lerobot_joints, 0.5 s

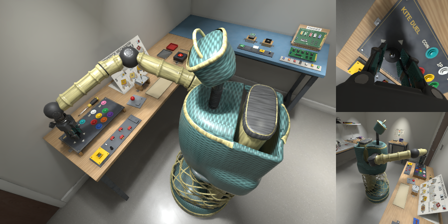R joints 109 -3 67 69 118 77 -135, 798 245 102, -1 0 -100, 33 -94 0, 37. Torso joints 521. Base. Camera 28 513 980, 27 -55 -79, -93 -37 -5
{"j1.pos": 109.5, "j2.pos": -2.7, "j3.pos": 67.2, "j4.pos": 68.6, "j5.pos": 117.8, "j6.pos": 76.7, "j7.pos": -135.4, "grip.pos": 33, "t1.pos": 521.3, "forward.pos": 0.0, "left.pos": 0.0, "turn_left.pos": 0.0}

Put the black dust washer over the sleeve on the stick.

{"j1.pos": 109.1, "j2.pos": -3.0, "j3.pos": 66.2, "j4.pos": 68.7, "j5.pos": 117.9, "j6.pos": 75.6, "j7.pos": -135.4, "grip.pos": 0, "t1.pos": 521.6, "forward.pos": 0.0, "left.pos": 0.0, "turn_left.pos": 0.0}
